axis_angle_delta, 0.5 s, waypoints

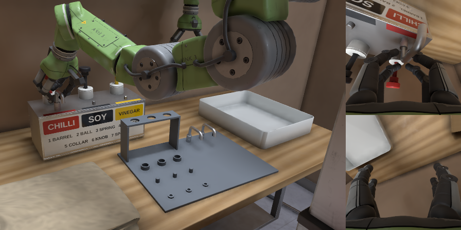R 718 -233 257, 0 0 -100, 39 92 0, 126, tips 18 -74 147, 18 74 147, -18 74 147, -18 -74 147. L 622 323 195, 51 11 -86, -31 95 -6, 17, tips 18 16 147, 18 -17 146, -18 -12 145, -18 13 145. Base. Camera -247 537 501, 74 -55 -39, -57 -82 6

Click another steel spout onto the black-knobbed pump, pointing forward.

right position: 0.1 0.0 0.0
left position: 0.0 0.0 2.2; rotation: -0.27 0.96 -0.02 0.1; gripper: 2.2; thumb: 0.0 0.3 0.0; index: 0.0 -0.2 0.0; middle: 0.0 -0.7 0.1; ring: 0.0 0.7 0.1
base: 0.0 0.0 0.0
